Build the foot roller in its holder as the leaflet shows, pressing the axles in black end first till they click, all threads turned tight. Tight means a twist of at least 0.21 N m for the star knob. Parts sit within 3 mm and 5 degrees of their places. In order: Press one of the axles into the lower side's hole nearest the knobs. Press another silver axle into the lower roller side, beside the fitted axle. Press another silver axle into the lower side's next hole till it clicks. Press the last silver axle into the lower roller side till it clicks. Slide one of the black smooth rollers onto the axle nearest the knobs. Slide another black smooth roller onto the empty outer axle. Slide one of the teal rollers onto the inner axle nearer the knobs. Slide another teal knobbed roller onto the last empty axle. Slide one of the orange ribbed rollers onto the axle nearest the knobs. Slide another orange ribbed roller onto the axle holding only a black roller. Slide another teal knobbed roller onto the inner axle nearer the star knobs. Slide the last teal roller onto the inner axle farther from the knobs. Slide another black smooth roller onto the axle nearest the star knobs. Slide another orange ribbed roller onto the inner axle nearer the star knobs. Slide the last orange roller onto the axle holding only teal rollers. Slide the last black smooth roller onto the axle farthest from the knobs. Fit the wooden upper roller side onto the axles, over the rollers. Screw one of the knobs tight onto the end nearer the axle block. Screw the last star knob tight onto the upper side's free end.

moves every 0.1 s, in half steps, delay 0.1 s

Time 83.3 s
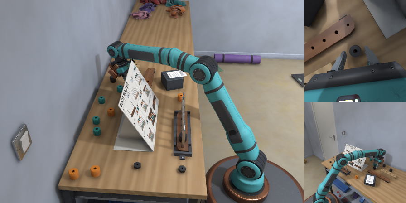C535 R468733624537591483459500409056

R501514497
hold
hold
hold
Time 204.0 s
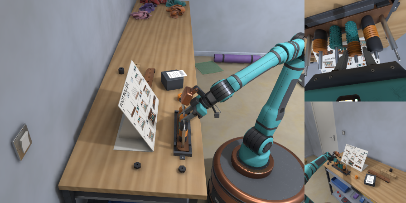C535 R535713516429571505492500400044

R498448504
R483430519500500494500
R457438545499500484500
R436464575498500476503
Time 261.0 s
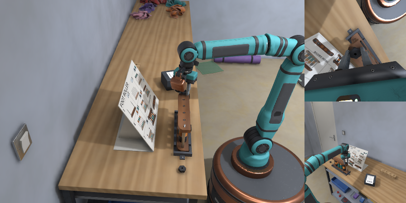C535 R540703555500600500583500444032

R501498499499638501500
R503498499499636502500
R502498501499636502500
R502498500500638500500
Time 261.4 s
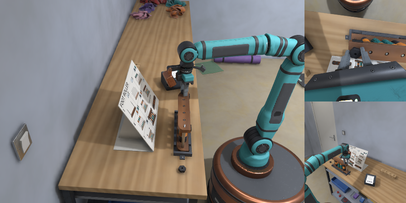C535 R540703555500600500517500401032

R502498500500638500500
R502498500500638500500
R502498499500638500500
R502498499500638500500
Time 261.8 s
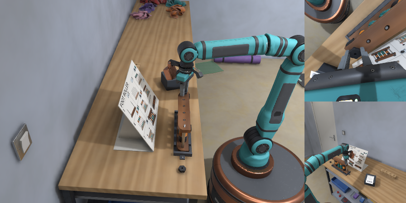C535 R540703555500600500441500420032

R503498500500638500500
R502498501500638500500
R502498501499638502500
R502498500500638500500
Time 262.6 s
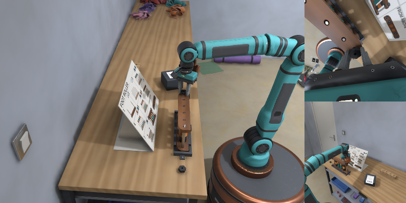C535 R540703555500600500422500563032

R503498500500592500500
R502498501500550500500
hold
hold
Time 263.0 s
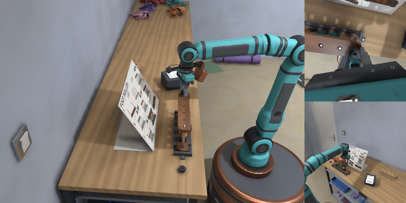C535 R540703555500600500470500595032

hold
hold
R502498501500500500511
hold
hold
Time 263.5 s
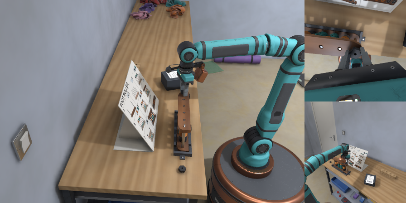C535 R540703555500600500472500596031

hold
R502496499500476500500
R502496499500434500500
R503498499500394500500
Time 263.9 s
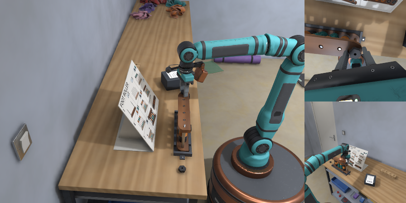C535 R540703555500600500470500595043

R502498501500372500500
R502498501500364500500
R503498500500362500500
R503498501501362502500
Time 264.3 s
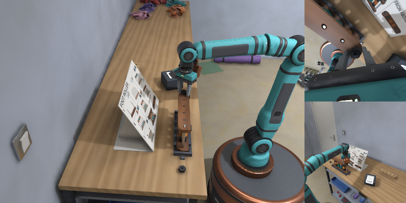C535 R540703555500600500417500556043

R503498501501362502500
R502498500500364502500
R502498500500364500500
R502498500500362500500
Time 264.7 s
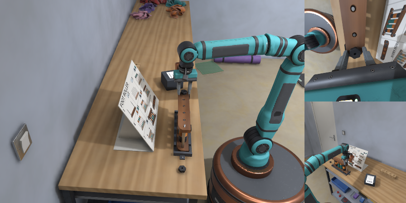C535 R540703555500600500402500479043

R502496501500362500500
R503496500500362500500
R503498500500362500500
R503498501500362500500
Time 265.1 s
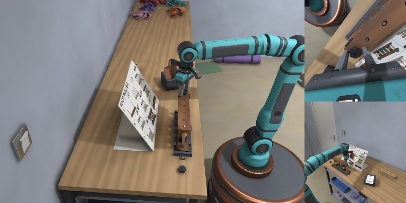C535 R540703555500600500447500415043

R503498501500364500500
R502498500500364500500
R502498500498362500500
R502498500498362500500
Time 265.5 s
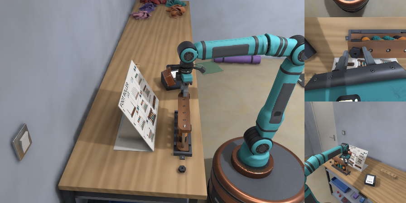C535 R540703555500600501525501403043

R504498502500362500500
R503496500500362500500
R503496500500362500500
R502498499500364500500
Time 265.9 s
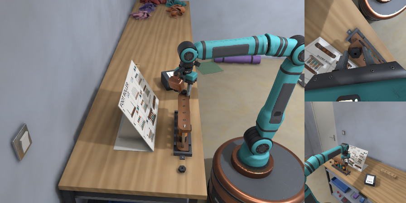C535 R540703555500600500587500451043

R502498499500364500500
R502498500500362500500
R502498500500362500500
R502498501500386500500
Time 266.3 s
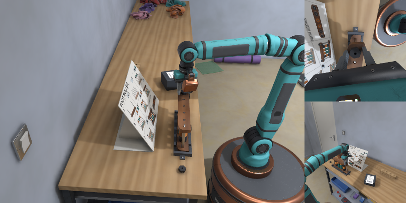C535 R540703554500600500596500529043

R502498501500430500500
hold
hold
hold
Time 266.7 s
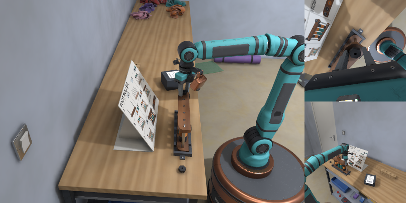C535 R540703555500600500570501572042

hold
R503498500500500500460
R503498500500500500460
R503498500500500500467
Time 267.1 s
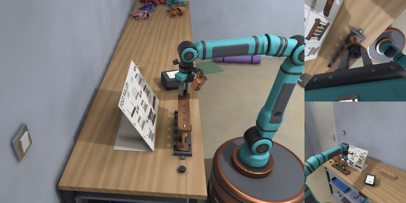C535 R540703555500600500569500572032

hold
R503498500500506500500
R503498500500544500500
R503498500500588500500
R503498500500620500500
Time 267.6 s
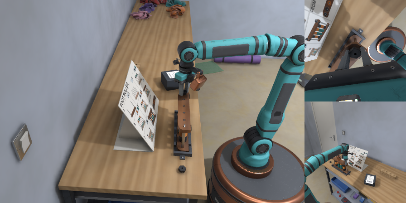C535 R540703555500600500574500567032

R503498499500632500500
R503498499500636500500
R502498500500638500500
R502498500500638500500
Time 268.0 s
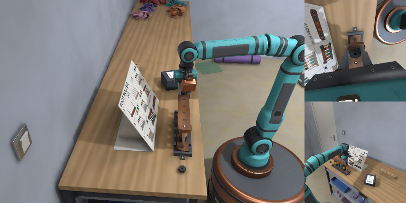C535 R540703555500600500600500501032

R502498500500638500500
R502498499500638500500
R502498499500638500500
R503498500499638501500
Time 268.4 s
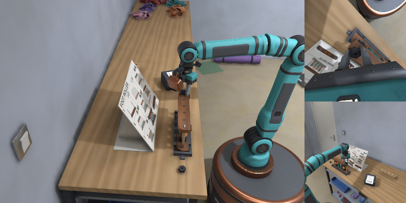C535 R540703555500600500570500428032

R503498499499638502500
R502498501499638502500
R502498500500638500500
R502498500498638500500
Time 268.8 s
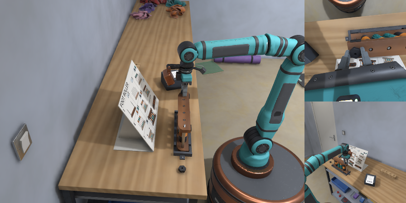C535 R540703555500600500497500400032

R502498500498638500500
R502498499498636501500
R503498500500636500500
R503498500500638500500
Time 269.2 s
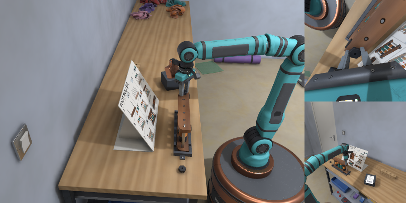C535 R540703555500600500426500433032

R502498501500638500500
R502498501500638500500
R502498500500638500500
R502498500500638500500
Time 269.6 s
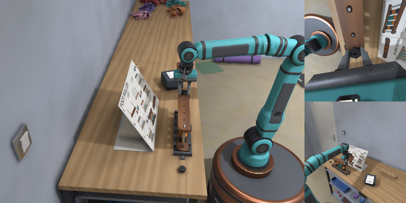C535 R540703555500600500400500507032

R502498499500638500500
R503498501500638500500
R503498500500630500500
R503498500500592500500
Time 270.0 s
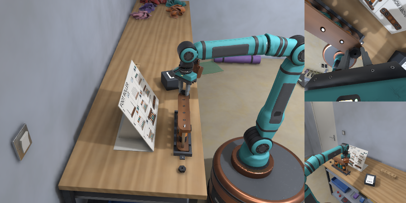C535 R540703555500600500436500577032

R502498501500550500500
hold
hold
hold
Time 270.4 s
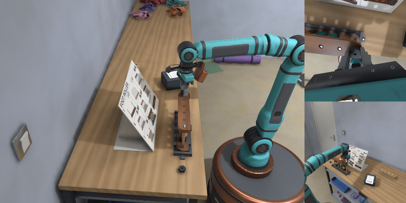C535 R540703555500600500472500596032

hold
R502498501500500500510
hold
hold
hold
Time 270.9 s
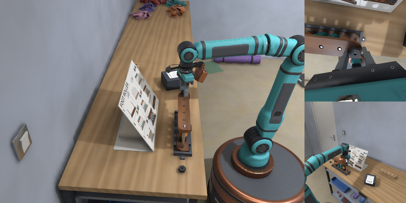C535 R540703555500600500472500596042

R502496499500476500500
R502496499500432500500
R502498501500394500500
R502498501502372501500
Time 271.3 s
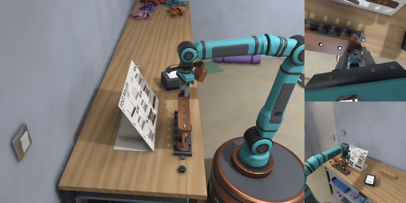C535 R540703554500600500460500592042

R503498499502366501500
R503498500501362501500
R503498501500362500500
R503498501500362500500
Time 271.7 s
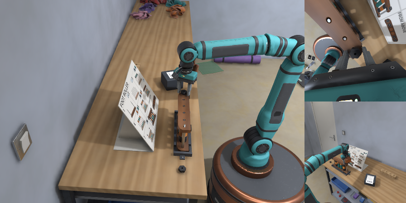C535 R540703554500600500408500538042

R502498500500362500500
R504498500500362500500
R504498501500362500500
R502498501500364500500
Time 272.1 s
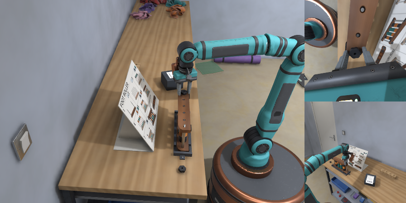C535 R540703554500600500408500460042

R502496501499364502500
R503496500499362501500
R503496501500362500500
R502498499500362500500
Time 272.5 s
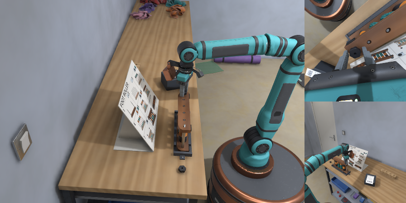C535 R540703555500600500465500406042

R502498500500362500500
R502498500500362500500
R502498500500362500500
R502498501500364500500
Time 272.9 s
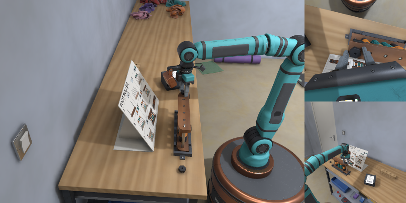C535 R540703555500600500544500410042

R502498501500364500500
R503498500500364500500
R503498501500362500500
R502498499500362500500
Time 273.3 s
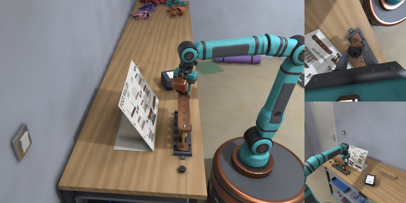C535 R540703555500600500595501469042

R502498500500362498500
R502498500500362498500
R502498501500386500500
R502496501500430500500
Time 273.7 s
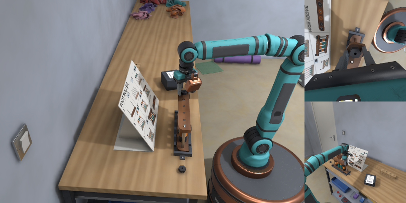C535 R540703555500600500588500547042

R503496500
hold
R503498500500498500500
hold
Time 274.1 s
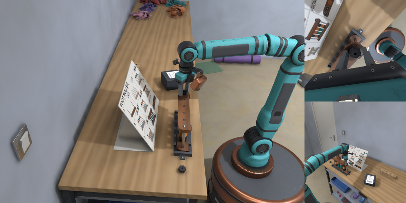C535 R540703555500600500570500572042

hold
R503498500500500500460
R503498500500500500460
R503498500500500500468
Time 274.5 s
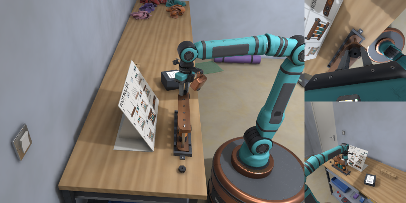C535 R540703555500600500569500572032

hold
R503498500500508500500
R503498500500544500500
R503498500500586500500
R503498500500618500500
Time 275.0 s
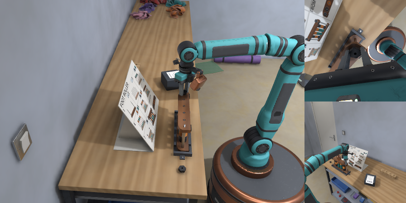C535 R540703555500600500574500567031

R503498499500632500500
R502498501500634500500
R502498500500636500500
R502498500500636500500
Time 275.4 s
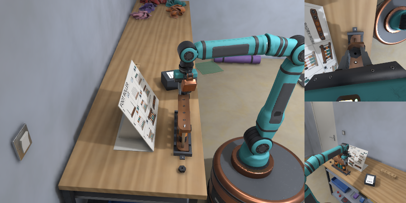C535 R540703555500600500600500502031

R502498500500636500500
R502498499500636500500
R502498499500636500500
R503498500500636500500
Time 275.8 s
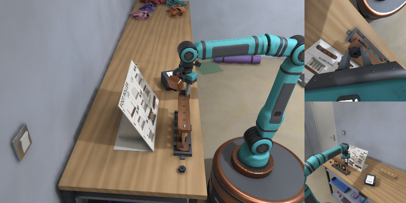C535 R540703555500600500571500430031

R503498499500636500500
R502498501500636500500
R502498500500636500500
R502498500500636500500
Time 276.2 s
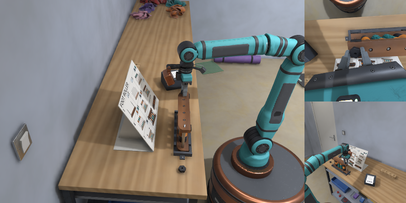C535 R540703555500600500500500400031

R502498500500636500500
R502498499500636500500
R502498499500636500500
R503498500500636500500
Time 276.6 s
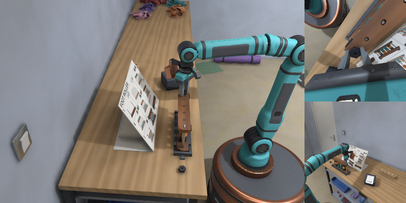C535 R540703555500600500428500430031

R503498499500636500500
R502498501500636500500
R502498500500636500500
R502498500500636500500
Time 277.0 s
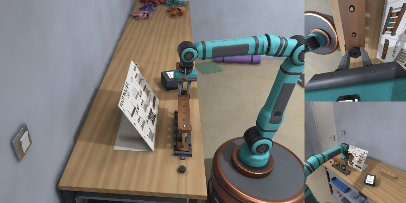C535 R540703555500600500400500502031

R502498500500630500500
R502498499500594500500
R503498501500552500500
hold
